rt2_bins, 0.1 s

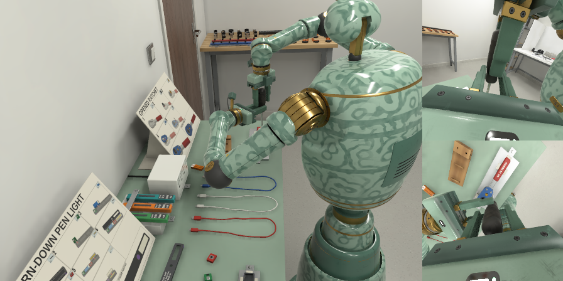R 428 42 223, 0 0 -100, 1 -100 0, 52. L 428 48 195, -1 -100 -4, -100 1 1, 28. Base. Camera -564 984 875, 71 -48 -52, -60 -80 -8

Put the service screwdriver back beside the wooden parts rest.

0 129 128 141 128 128 128 135 128 128 128 128 128 128 213 128 128 128
